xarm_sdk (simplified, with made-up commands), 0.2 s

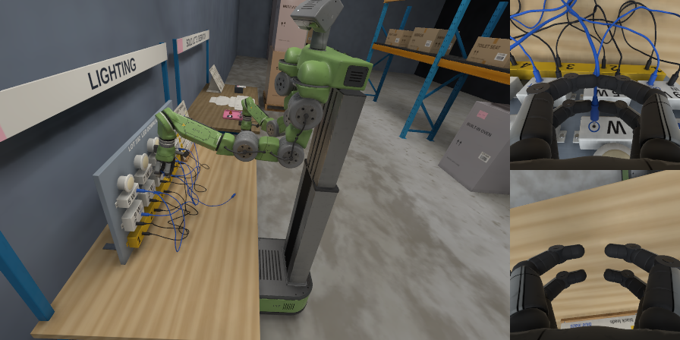R 272 -485 918, 0 0 -100, 18 98 0, 22, tips 18 -19 131, 18 19 131, -18 19 131, -18 -20 131. L 607 157 1031, 14 0 -99, -1 100 0, 0, tips 18 7 130, 18 -4 130, -18 -11 129, -18 11 129. Base. Camera 289 1011 1636, -6 -84 -54, -100 1 10
right.set_servo_cartesian([271.6, -484.6, 918.3, 179.8, 0.1, 169.7])
right.set_gripper_position(151)
right.move_thumb(18.4, -19.2, 130.8)
right.move_index(18.4, 19.2, 130.7)
right.move_middle(-18.4, 18.9, 130.9)
right.move_ring(-18.4, -19.6, 130.7)
left.set_servo_cartesian([607.4, 156.9, 1031.4, 179.9, 8.0, -179.7])
left.set_gripper_position(0)
left.move_thumb(18.0, 7.4, 129.9)
left.move_index(18.4, -4.3, 129.8)
left.move_middle(-18.4, -10.6, 129.1)
left.move_ring(-18.4, 11.4, 129.0)
base.move(0.0, 0.0, 0.0)

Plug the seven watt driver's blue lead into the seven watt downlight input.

right.set_servo_cartesian([271.8, -484.7, 918.2, 179.8, 0.1, 169.7])
right.move_thumb(18.4, -19.5, 130.6)
right.move_index(18.4, 19.4, 130.7)
right.move_middle(-18.4, 19.5, 130.8)
right.move_ring(-18.4, -19.5, 130.9)
left.set_servo_cartesian([612.1, 157.1, 1031.7, 180.0, 8.1, -179.7])
left.set_gripper_position(4)
left.move_thumb(18.1, -6.6, 119.9)
left.move_index(18.4, 17.0, 113.0)
left.move_middle(-18.4, 10.0, 115.9)
left.move_ring(-18.4, -8.8, 116.3)
